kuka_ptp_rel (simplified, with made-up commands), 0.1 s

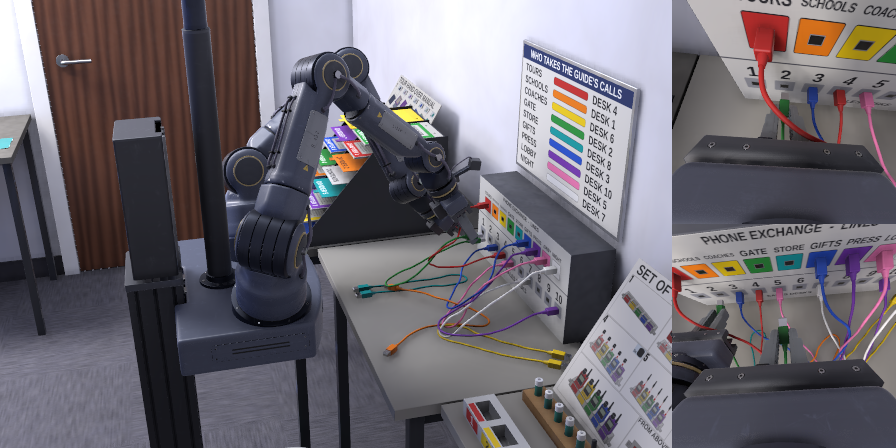R joints -61 57 -43 96 6 21 27, 544 21 164, 50 1 -87, 1 -100 0, 14. L joints 1 51 4 107 -148 31 136, 603 166 79, 73 0 -68, 0 -100 1, 14. Torso joints 530. Base. Camera -92 -1559 938, 18 90 -40, 98 -21 -3

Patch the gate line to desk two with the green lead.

R: PTP_REL {A1 0.06, A2 0.08, A3 0.05, A4 0.02, A5 0.02, A6 -0.11, A7 0.00}
R: GRIP(0.0)
L: PTP_REL {A1 0.12, A2 0.13, A3 0.10, A4 -0.04, A5 -0.08, A6 0.10, A7 -0.01}
L: GRIP(0.0)
